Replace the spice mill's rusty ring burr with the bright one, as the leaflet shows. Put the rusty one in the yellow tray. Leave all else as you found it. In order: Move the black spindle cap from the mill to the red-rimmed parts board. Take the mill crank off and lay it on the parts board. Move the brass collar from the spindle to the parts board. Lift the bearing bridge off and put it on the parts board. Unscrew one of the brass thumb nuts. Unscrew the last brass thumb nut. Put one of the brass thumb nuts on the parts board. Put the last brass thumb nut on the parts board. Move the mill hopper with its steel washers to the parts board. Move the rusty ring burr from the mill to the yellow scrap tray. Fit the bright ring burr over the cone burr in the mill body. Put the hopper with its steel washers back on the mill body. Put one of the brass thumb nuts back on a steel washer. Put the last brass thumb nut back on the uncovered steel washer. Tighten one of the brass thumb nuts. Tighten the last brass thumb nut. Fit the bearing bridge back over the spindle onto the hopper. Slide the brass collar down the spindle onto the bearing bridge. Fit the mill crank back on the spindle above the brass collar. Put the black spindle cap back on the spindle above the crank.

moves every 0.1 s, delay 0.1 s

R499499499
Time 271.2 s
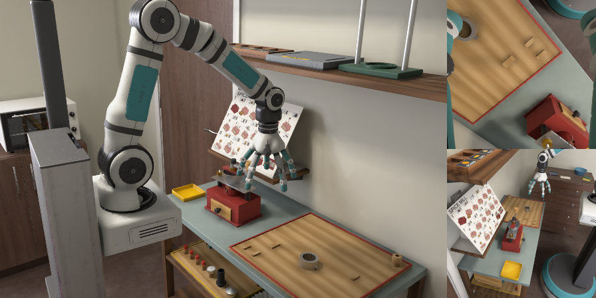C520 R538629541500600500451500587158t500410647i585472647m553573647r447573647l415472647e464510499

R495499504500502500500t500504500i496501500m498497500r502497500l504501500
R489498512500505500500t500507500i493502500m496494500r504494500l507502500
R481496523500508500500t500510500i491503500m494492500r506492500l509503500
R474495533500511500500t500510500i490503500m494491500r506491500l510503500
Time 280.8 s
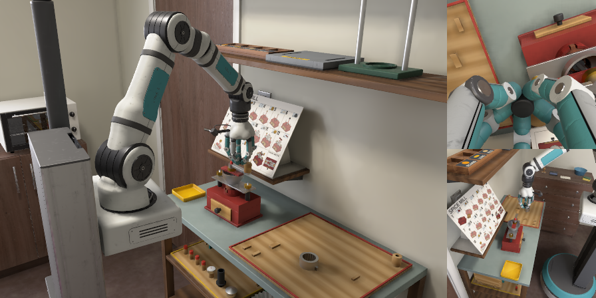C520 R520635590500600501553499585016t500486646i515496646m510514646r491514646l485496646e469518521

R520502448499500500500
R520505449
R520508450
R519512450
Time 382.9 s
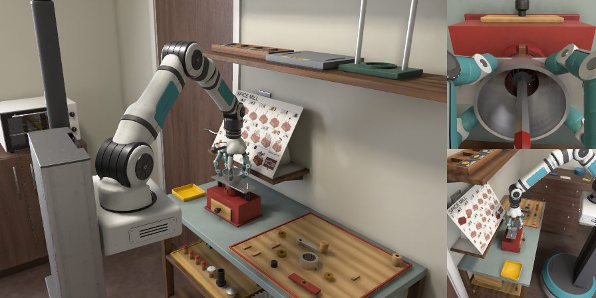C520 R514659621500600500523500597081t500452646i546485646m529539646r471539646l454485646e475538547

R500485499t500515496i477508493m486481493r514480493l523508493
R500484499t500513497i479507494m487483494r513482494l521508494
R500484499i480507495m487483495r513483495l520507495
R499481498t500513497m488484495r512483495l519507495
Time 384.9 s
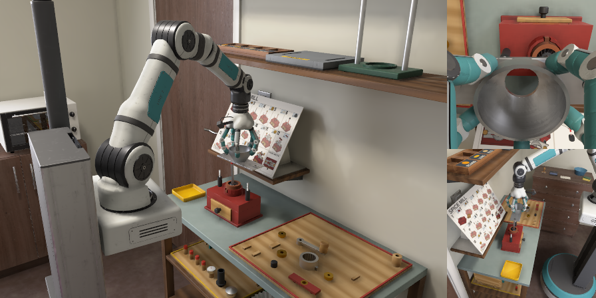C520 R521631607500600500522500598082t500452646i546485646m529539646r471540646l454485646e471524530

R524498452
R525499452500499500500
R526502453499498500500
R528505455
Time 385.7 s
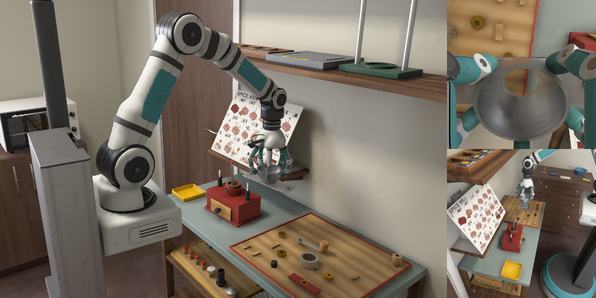C520 R548637567499600500517500598082t500452646i546485646m529539646r471540646l454485646e481520514

R538529482500498499500
R537532490
R536535498500499500500
R534537504500498499500i480508494m487484494l519509494
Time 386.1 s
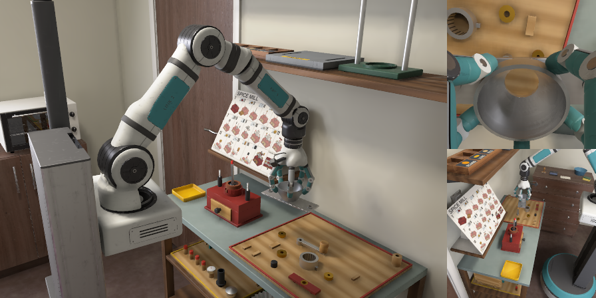C520 R563649561500600500515500599082t500452646i546485646m529539646r471540646l454485646e492528516

R532538510
R530537515500499499500
R528537518
R527537519500499499500
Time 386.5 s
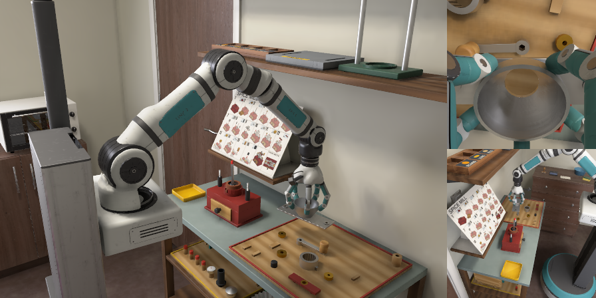C520 R577667565499600500513500599082t500452646i546485646m529539646r471540646l454485646e506545523

R523535517
R517531514501499499500
R509526508
R502521502
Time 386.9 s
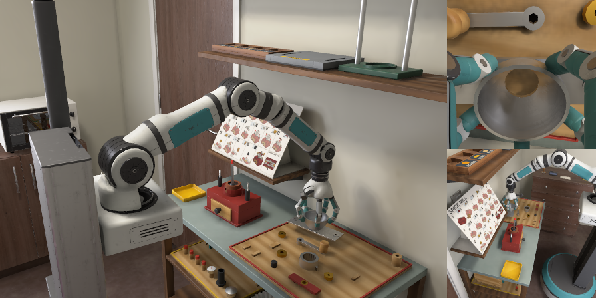C520 R588683572499600499512501599082t500452646i546485646m529539646r471540646l454485646e514564529

R500514500
R499508499
R499503499
hold
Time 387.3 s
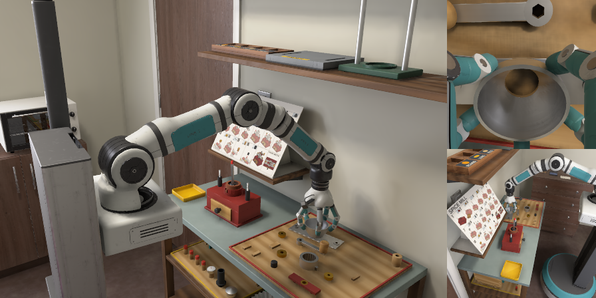C520 R589690573500600500511500599082t500452646i546485646m529540646r471540646l454485646e516570530

hold
Rt500506499i490504498m493492498r506491498l510504498
Rt500499500i500500501m500500501r500499500l501500500
R500498499i501500500m500501500r500501500l499500500
hold
R499498499t500499500i500500499m500500499r500501500
R499495499i501500500m500501500r499501500l499500500
R499486499t500495500i505499500m503504500r497504500l495499500
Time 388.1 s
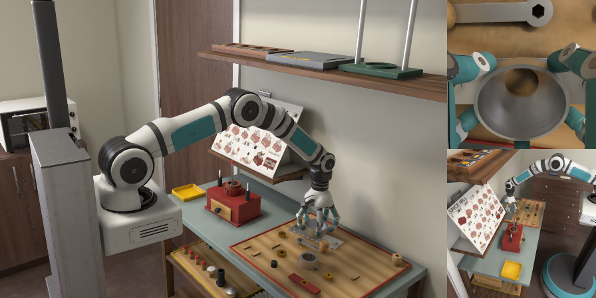C520 R589690573500600500512500599086t500449646i548485647m530541646r470542647l452484646e516570530

R499474499500501500500t500492500i509497500m505507500r495506500l491497500
R498461500501504500500t500489500i511496500m507509500r494508500l489496500
R497452501502507499500t500491500i509497500m506508500r494507500l491497500
R492447502503509499500t500494500
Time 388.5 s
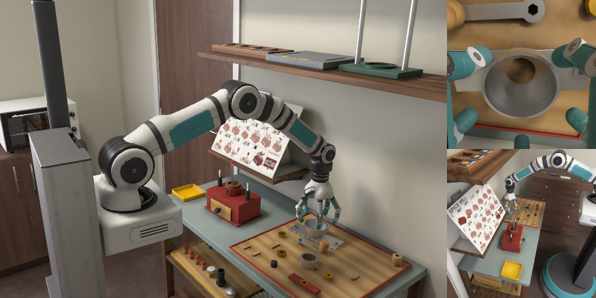C520 R588680573500600501514499599100t500442646i555482647m534547646r466547647l445482646e514563529

R488447504503509499500
R483450508502509499500
R477454512502509499500
R471459516503509499500
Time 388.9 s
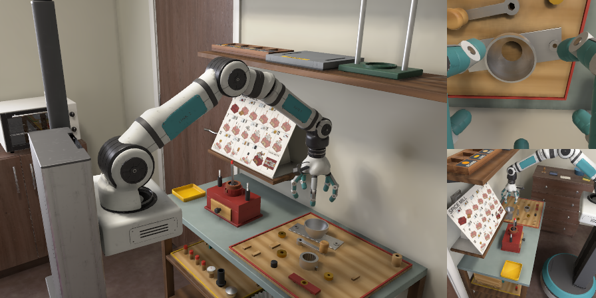C520 R584657576503600505528495596112t500436646i560481647m538552646r463551647l440481646e505546525

R465464519503510499500
R461471521504511498500
R458477523504512498500
R455484524503512499500
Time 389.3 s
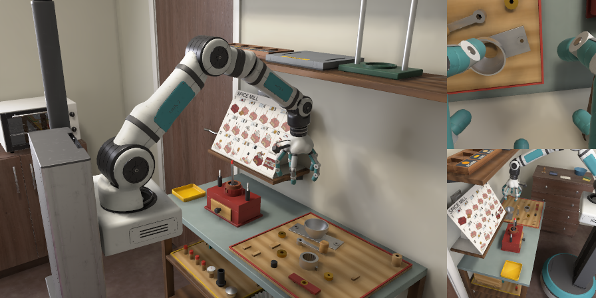C520 R569642585507599509542489590112t500436646i560481647m538552646r463551647l440481646e492532524

R454490525503511499500
R454494525503509499500
R454496524503508499500
R453498525503508499500
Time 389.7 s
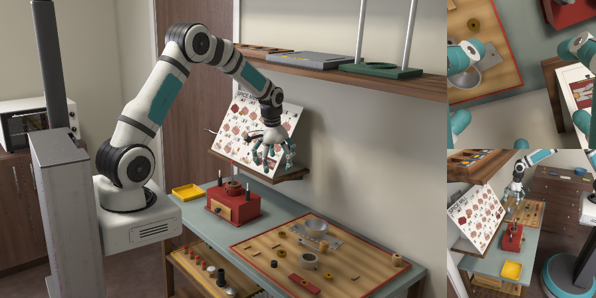C520 R546637598512599512558483580112t500436646i560481647m538552646r463551647l440481646e477523525

R453499525503508499500
R453499525503508499500
R454499525503507499500
R457499523502507500500
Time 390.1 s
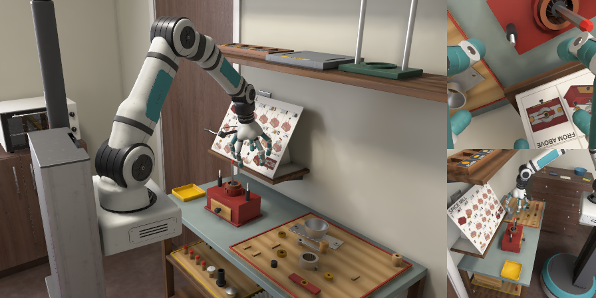C520 R528637608516598514566479572112t500436646i560481647m538552646r463551647l440481646e470521527

R462500520502507500500
R473505514502505499500
R484509507502504500500
R493506502
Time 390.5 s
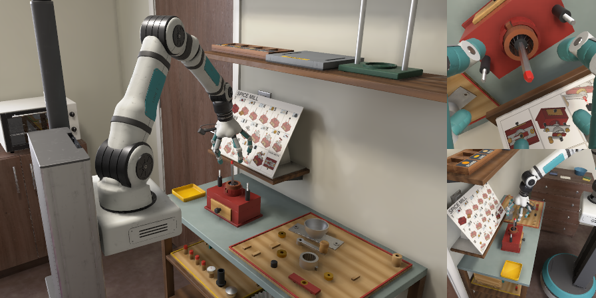C520 R512638617518597515572476565112t500436646i560481647m538552646r463551647l440481646e464521530

hold
hold
R504507502
R508516506
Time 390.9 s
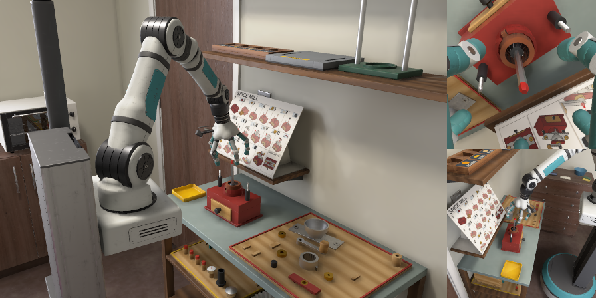C520 R510640618518597516574476563112t500436646i560481647m538552646r463551647l440481646e464522531

R510523508
R510526507
R508529505
R505530503
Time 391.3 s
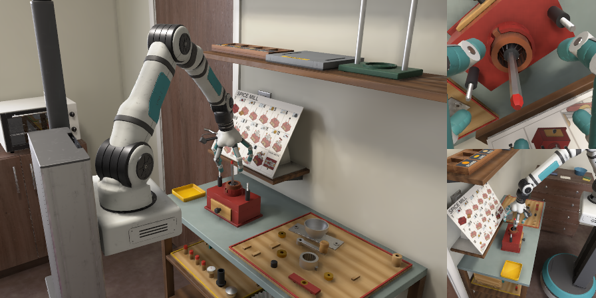C520 R514650622518597515574477563112t500436646i560481647m538552646r463551647l440481646e468528538

R502530500
R500528499
R500521499
R499513499
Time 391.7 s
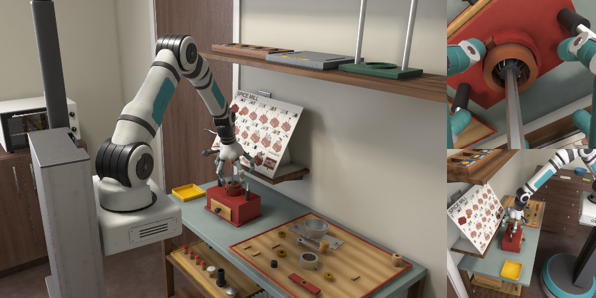C520 R516663623518597515574477563112t500436646i560481647m538552646r463551647l440481646e471535545

R499509498
R499507498
R500504498
hold
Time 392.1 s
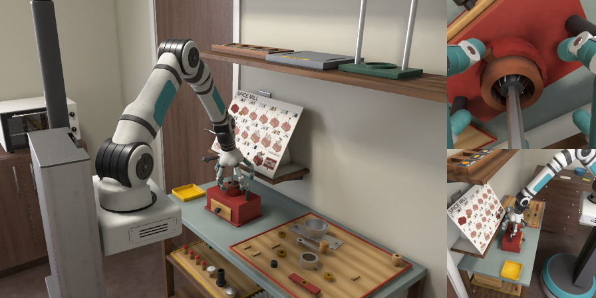C520 R516669623518597516574476563112t500436646i560481647m538552646r463551647l440481646e472537547

hold
hold
Rt500491502i480506500l518506500
Rt500488501i488504504l511503504
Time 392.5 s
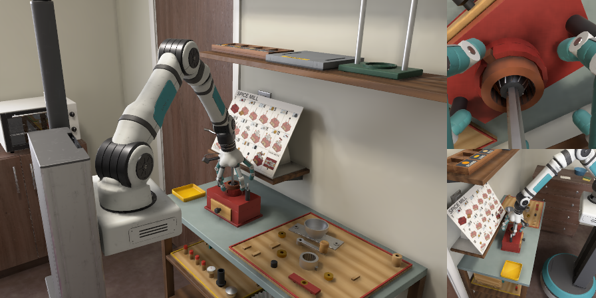C520 R516669623518597516574476563112t500436646i560481647m538552646r463551647l440481646e472537547

Rt500487500i489503503l510503504
Rt500487499i489504502l510503503
Rt500488499i485505500l514505501
Rt500490499i484505500l516505500
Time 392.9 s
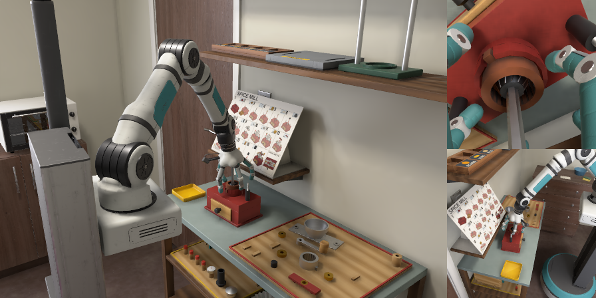C520 R516669623518597516574476563123t500419647i544486650m538552646r463551647l454485650e472537547

Rt500490498i484505499l516505499
Rt500489497i484505498l517505497
Rt500490497i482505496l518506496
Rl518504496
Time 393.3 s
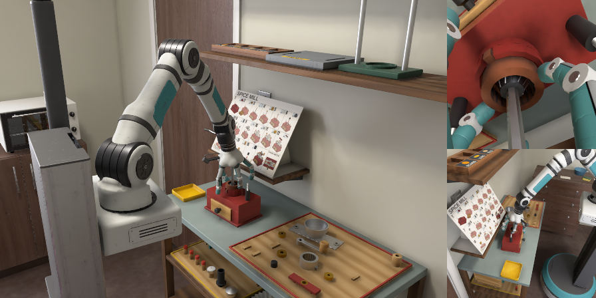C520 R516669623518597516574476563132t500406645i535490651m538552646r463551647l464490651e472537547

Ri483502495
hold
R500499499l517502495
R499498498
R498495498
R498490498
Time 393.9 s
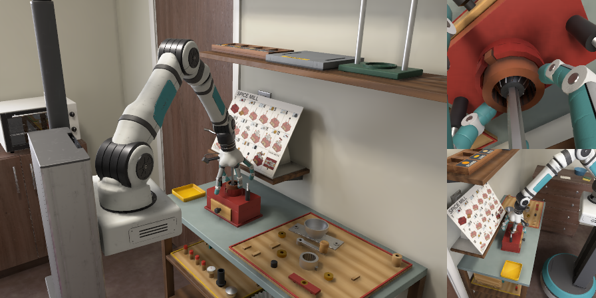C520 R516668623518597515574476563135t500402643i534491651m538552646r463551647l465491652e472537546

R499485498
R499482498
R500478498
R500472499
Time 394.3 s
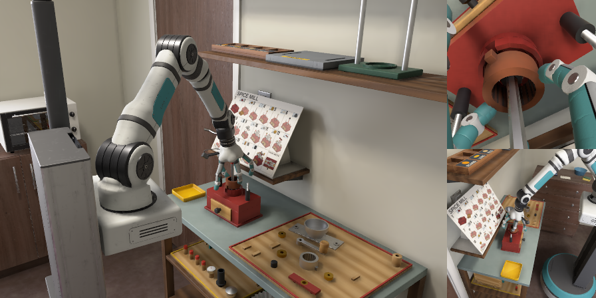C520 R515663623518597516574476563135t500402643i534491651m538552646r463551647l465491652e471534544

R500466499
R499464498
R499464498
R499464499
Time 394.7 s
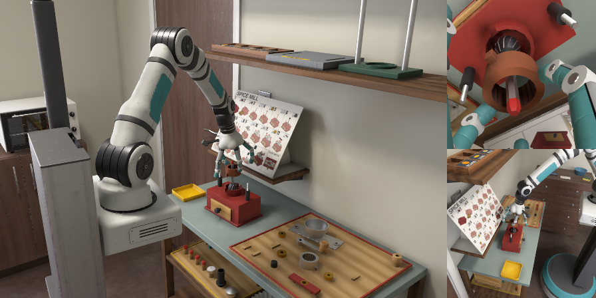C520 R515649623518597516574476563135t500402643i534491651m538552646r463551647l465491652e468529539

R500465499
R500470499
R500476499
R500485499
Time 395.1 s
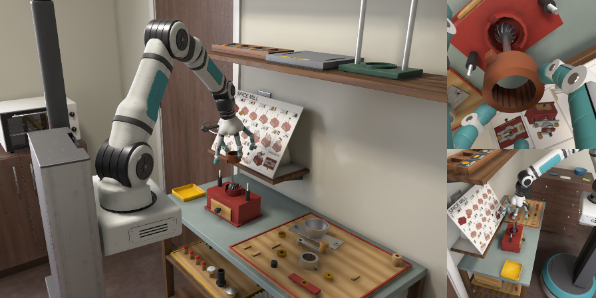C520 R515635623518597516574476563135t500402643i534491651m538552646r463551647l465491652e466524533

R499494498
hold
hold
R491498506
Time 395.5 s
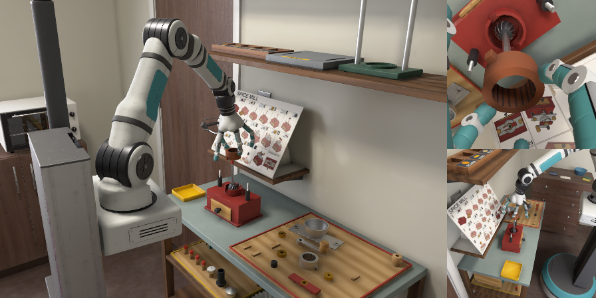C520 R515633623518597516574476563135t500402643i534491651m538552646r463551647l465491652e465523532

R481498514500501499500
R470498523
R463498529500501500500
R460500532
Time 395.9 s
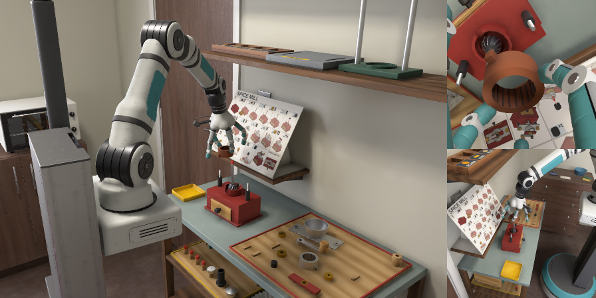C520 R503633633519597515574476562135t500402643i534491651m538552646r462551647l465491652e461525538

R460503532501502500500
R461507531
R462511530500501501500
R463518528500502501500
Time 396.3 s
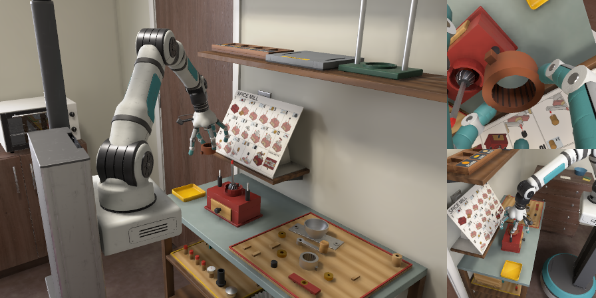C520 R488636646519597515576476561135t500402643i534491651m538552646r462551647l465491652e457530545

R466524526501502500500
R470531523501501500500
R474536520501501500500
R480542515501502500500
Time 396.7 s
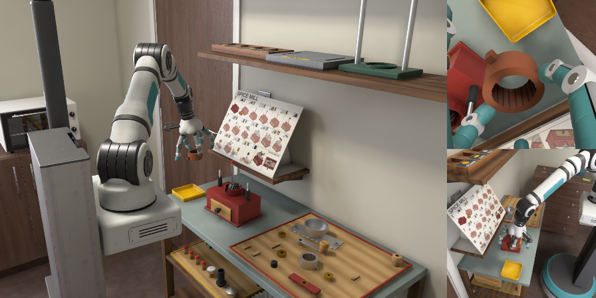C520 R474649658519597514577476559135t500402643i534491651m538552646r462551647l465491652e452541556

R484545511
R490547506500501500500
R494546503500501500500
R497537500
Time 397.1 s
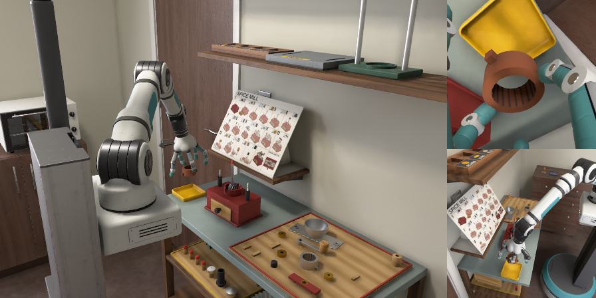C520 R468670663520597513579476557135t500402643i534491651m538552646r462551647l465491652e449555565

R498525499
R499511498501501500500
hold
hold
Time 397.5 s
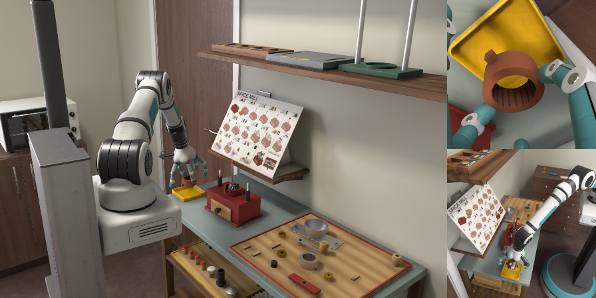C520 R467681663520597514579476556135t500402643i534491651m538552646r462551647l465491652e449563569

hold
hold
R496505498
R493513498
